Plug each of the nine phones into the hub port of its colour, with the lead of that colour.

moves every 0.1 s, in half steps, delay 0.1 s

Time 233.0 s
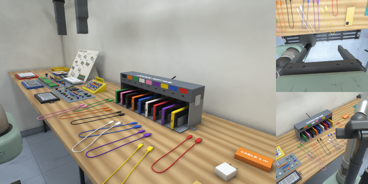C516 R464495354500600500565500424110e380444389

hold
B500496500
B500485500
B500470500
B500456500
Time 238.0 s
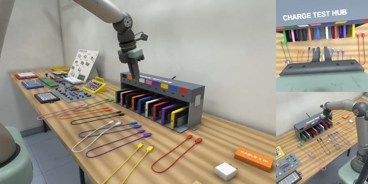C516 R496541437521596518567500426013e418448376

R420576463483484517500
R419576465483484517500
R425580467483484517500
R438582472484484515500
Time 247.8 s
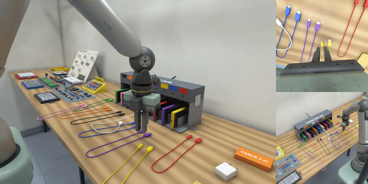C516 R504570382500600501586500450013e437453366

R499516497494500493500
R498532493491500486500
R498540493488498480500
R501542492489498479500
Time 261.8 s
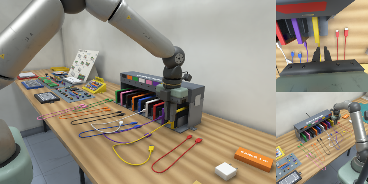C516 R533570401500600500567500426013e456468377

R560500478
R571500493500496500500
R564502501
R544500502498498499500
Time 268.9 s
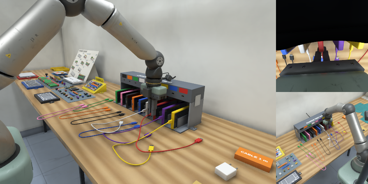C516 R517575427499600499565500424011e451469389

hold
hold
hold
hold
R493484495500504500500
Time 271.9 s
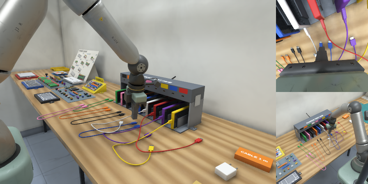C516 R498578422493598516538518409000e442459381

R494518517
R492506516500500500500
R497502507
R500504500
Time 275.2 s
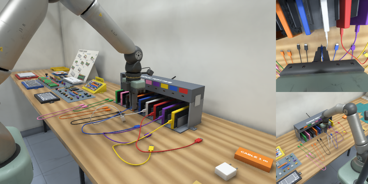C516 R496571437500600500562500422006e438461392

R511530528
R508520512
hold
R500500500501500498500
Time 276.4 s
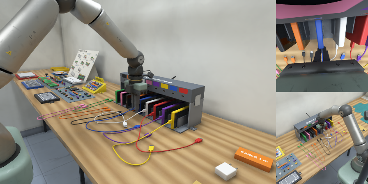C516 R499575445500600500565500424006e442466397

R513500511
R518500515
R523500519
R524500520
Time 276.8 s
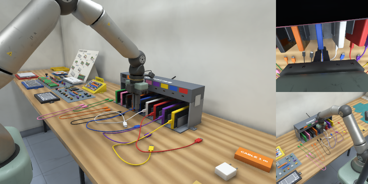C516 R499575444498600498565500424006e443467398

hold
hold
R512500509
R500500500
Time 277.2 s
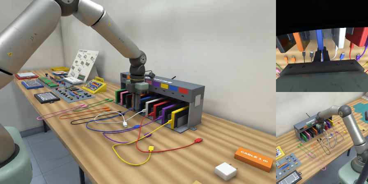C516 R499575445497600497565500424006e443467398

R495502496
R495504496
hold
hold
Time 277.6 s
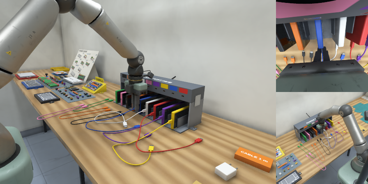C516 R499575444500600500565500424006e442465396

R498500499
hold
R500500500
R503500503
R506500507
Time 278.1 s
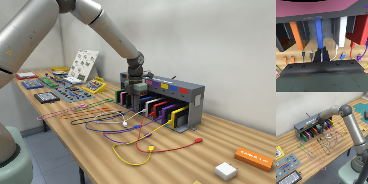C516 R499576444500600500565500424006e442465396

R510500508
R514498509
R517498513
R520496516
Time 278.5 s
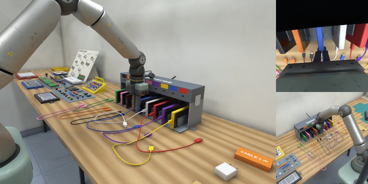C516 R500576445499600499565500424006e443467398

hold
hold
R508498507
R502500501504500495514
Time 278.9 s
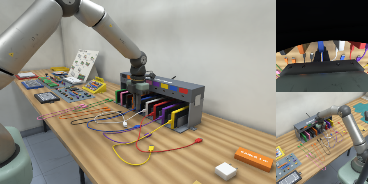C516 R500576446498600498565500424006e444468398

R500500500
hold
hold
hold
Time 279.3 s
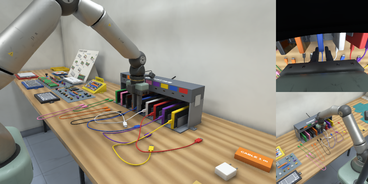C516 R500576446500600499565500424020e443467398

hold
R496480499
R487462499500504500500
R469468508500508500500
R452486520500514500493
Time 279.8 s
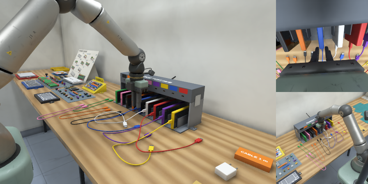C516 R499571446500600500564500423020e441465396

R433498534500520500500
R422500543500522500500
R433502536500518500500
R452502524500514500500
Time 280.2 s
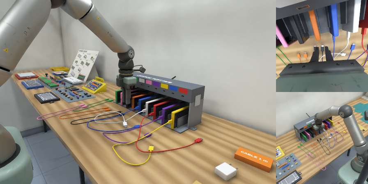C516 R485570452500600500553500415020e433461398

R474500512
hold
hold
hold
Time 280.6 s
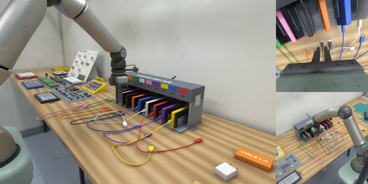C516 R479570455500600500548500412013e429460399

hold
hold
R495512496491502495500
R490524492480502490500
R492536493476500489500
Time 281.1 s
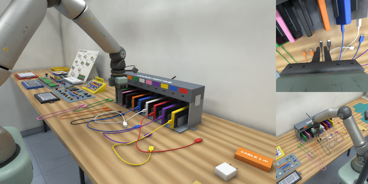C516 R478572455503600495547494412013e429461400

R500542494481500488500
R501540496488500493500
R500534500
R501524498
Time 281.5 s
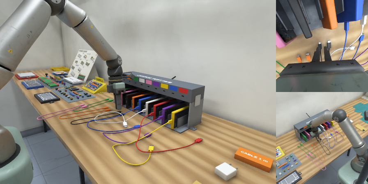C516 R478580454509598483547481414013e427465409

R500518500
R499510504
R498510506
R498510506
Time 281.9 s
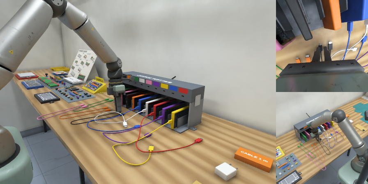C516 R478582454509598483546481414012e428467411

R495510507502500501500
R495510509509500504500
R495512507518500509500
R499510502521500512500
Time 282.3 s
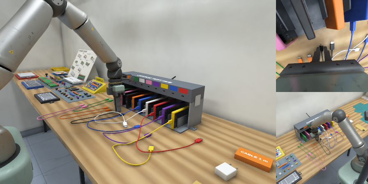C516 R477583455507599487547485413013e428467410

R499502504523500513500
R497498503514500508500
R499498502506500502487
R499498504
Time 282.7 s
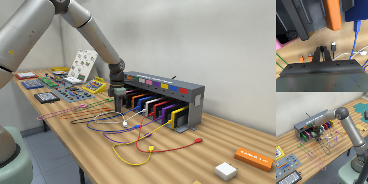C516 R476584456500600500547500412012e433465404

R499498504
hold
R499500502
R499506502
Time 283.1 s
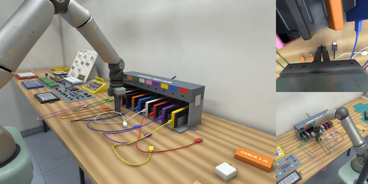C516 R476584456500600500547500412006e433465404

R499510502
hold
hold
R499482502500490500500
R501458503500480500500
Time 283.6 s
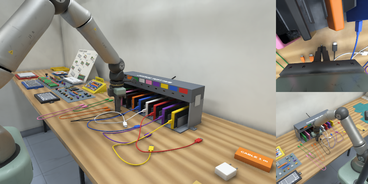C516 R476584457500600500548500412006e432465404

R508450507500476500500
R515464516500478500500
R523482524500482500500
R525494525500488500500
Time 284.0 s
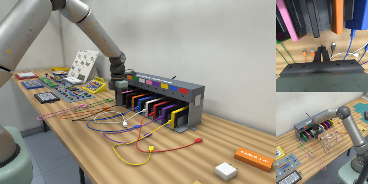C516 R478575459500600500561500421006e432463401

R517502517
R506502507
hold
hold
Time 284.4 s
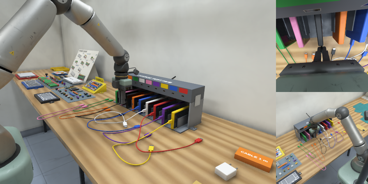C516 R481575462500600500565500424006e435465403

R505500504
R510500508
R512500509
R510500508
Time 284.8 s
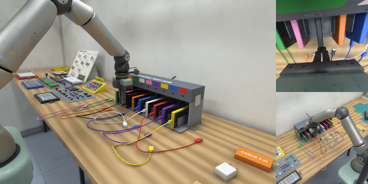C516 R482575463500600500565500424006e435466404

R511500511
R513500511
R518500513
R523500517
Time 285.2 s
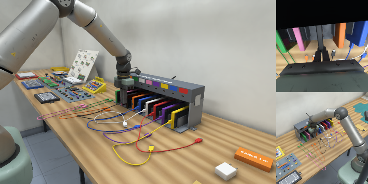C516 R483575464498600498565500424006e437468405

hold
hold
R508500507
R502500501503500497514
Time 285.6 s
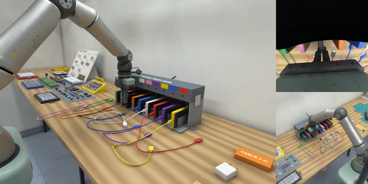C516 R484575465498600499565500424006e437468406

R500500500
hold
R500500500501500498500
R500500500
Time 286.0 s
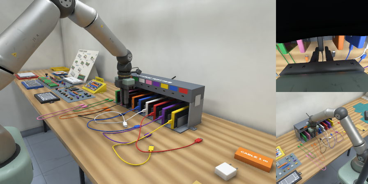C516 R484575465499600500565500424020e437468405

hold
hold
hold
R492484499
R484468498500502500500
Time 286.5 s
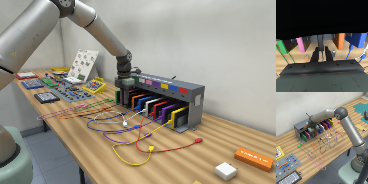C516 R484574465500600500565500424020e436468405

R462474505500508500500
R442490512500514500493
R423498522500518500500
R414500523500520500500
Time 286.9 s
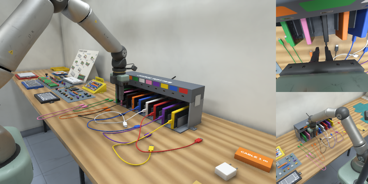C516 R476570466500600500561500420013e431464404

R426502519500518500500
R448502512500514500500
R474500507
hold
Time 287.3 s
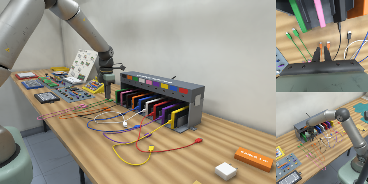C516 R461570470500600500550500413013e423461405

R500500500
hold
R500504500498500499500
R497516497493500497500
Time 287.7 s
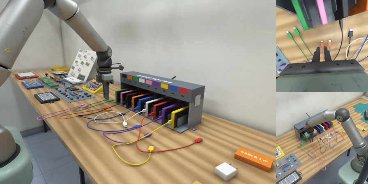C516 R460570470500600500549500413013e422461405

R494530493486500492500
R495540492481500488500
R497542492479500488500
R500536494486500492500
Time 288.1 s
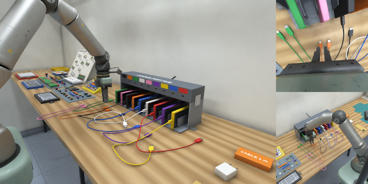C516 R459577469506599488549487414013e421464410

R501526498493500495500
R501520498
R499516502
R499510502
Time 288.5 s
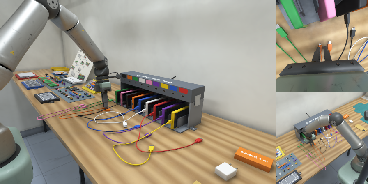C516 R459582468510598483548481414013e420468416

R499510504
R498510506
R497510507
R496510509509500505500
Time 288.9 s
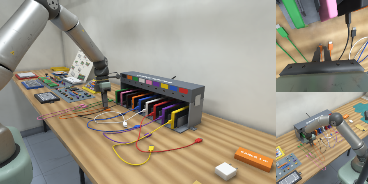C516 R458582469510598483548481414012e420468416

R497512507517500511500
R499510502521500512500
R499502504524500511500
R497498503514500508500
